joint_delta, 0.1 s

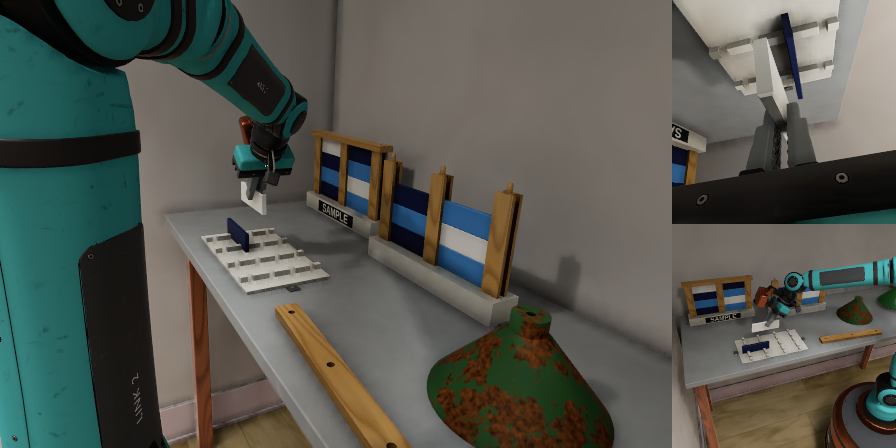R joints -29 -5 112 29 48 -53, 577 376 141, 22 53 -81, -92 38 0, 8. Base. Camera -67 -318 371, 77 57 -30, 60 -80 5

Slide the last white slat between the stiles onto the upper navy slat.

R567496466511564454492 B500500500
